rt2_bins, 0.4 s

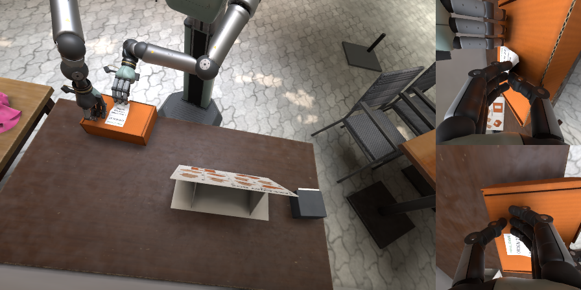R 667 -160 103, 10 2 -99, -97 -20 -10, 3, tips 0 -11 145, 23 10 146, 0 10 146, -23 9 146. L 556 -110 120, 85 19 -49, -48 -12 -87, 0, tips 0 7 145, 23 -2 145, 0 -7 147, -23 -3 145. Base. Camera 999 395 883, -49 -4 -87, -36 92 16

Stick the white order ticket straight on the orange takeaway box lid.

0 128 128 128 128 128 128 246 128 128 128 128 128 128 128 128 129 128 128 128 124 127 128 128 128 128 255 128 128 128 128 128 128 128 128 128 128 128 128 128 128 128
